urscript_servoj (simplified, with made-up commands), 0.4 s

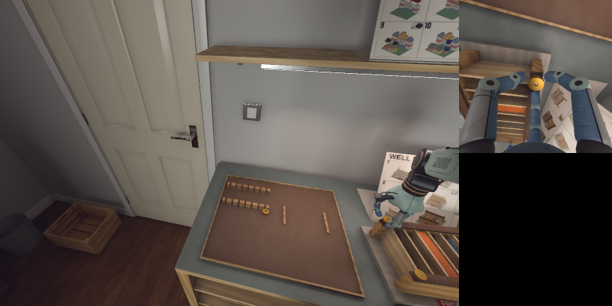R joints 23 41 74 2 60 -6, 548 -234 994, -2 0 -100, 95 -30 -2, 36, tips 0 -27 147, 23 13 146, -22 13 146. Torso joints 307. Base. Camera 55 229 1573, 78 18 -60, 22 -98 0
servoj([0.3974, 0.7148, 1.2989, 0.0300, 1.0551, -0.1095])
rq_move(190)
set_thumb([0.000, -0.027, 0.147])
set_index([0.023, 0.013, 0.146])
set_middle([-0.022, 0.013, 0.146])
set_torso([0.307])
set_base([0.000, 0.000, 0.0000])

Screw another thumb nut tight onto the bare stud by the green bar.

servoj([0.3966, 0.7086, 1.3105, 0.0284, 1.0413, -0.9747])
rq_move(189)
set_thumb([0.000, -0.027, 0.146])
set_index([0.024, 0.013, 0.147])
